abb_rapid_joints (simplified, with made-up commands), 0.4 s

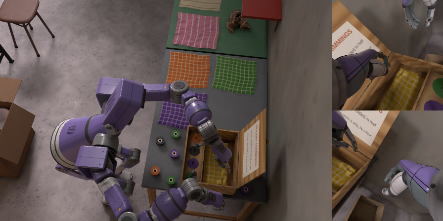R joints 133 57 -77 95 73 -80 38, 618 -269 963, 0 0 -100, 100 0 0, 22, tips 15 29 125, 21 65 126, 4 66 125, -13 66 122. L joints 129 13 -74 76 69 -74 31, 639 -64 943, 1 0 -100, -85 52 -1, 0, tips 32 -78 94, 28 -110 121, 5 -40 64, -10 -37 59. Torso joints 266. Base. Camera 485 -729 2583, -8 48 -87, 99 14 -1
T_ROB_R: MoveAbsJ [133.2,56.5,-76.7,95.2,72.7,-79.6,38.2], v10, fine, tool0;
T_ROB_R: g_MoveTo 21.6;
T_ROB_R: Set_thumb [14.9,28.5,124.6];
T_ROB_R: Set_index [20.7,64.8,125.6];
T_ROB_R: Set_middle [4.3,65.5,125.3];
T_ROB_R: Set_ring [-13.0,65.5,121.6];
T_ROB_L: MoveAbsJ [128.6,13.1,-73.9,75.8,68.7,-74.2,31.1], v10, fine, tool0;
T_ROB_L: g_MoveTo 0.0;
T_ROB_L: Set_thumb [32.4,-78.3,94.3];
T_ROB_L: Set_index [28.4,-110.4,121.0];
T_ROB_L: Set_middle [5.2,-39.8,64.2];
T_ROB_L: Set_ring [-9.5,-37.4,59.1];
Set_torso [265.6];
Set_base [0.0,0.0,0.0];

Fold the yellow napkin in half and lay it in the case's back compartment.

T_ROB_R: MoveAbsJ [133.5,58.2,-76.1,96.4,73.5,-80.3,37.6], v40, fine, tool0;
T_ROB_R: g_MoveTo 21.9;
T_ROB_R: Set_thumb [14.9,28.1,124.7];
T_ROB_R: Set_index [21.1,64.6,125.5];
T_ROB_R: Set_middle [4.3,65.6,125.2];
T_ROB_L: MoveAbsJ [126.3,14.3,-71.3,72.9,78.4,-70.0,9.3], v30, fine, tool0;
T_ROB_L: Set_thumb [32.3,-78.3,94.4];
T_ROB_L: Set_index [28.3,-110.3,121.0];
T_ROB_L: Set_middle [5.2,-39.8,64.0];
T_ROB_L: Set_ring [-9.4,-37.0,59.1];
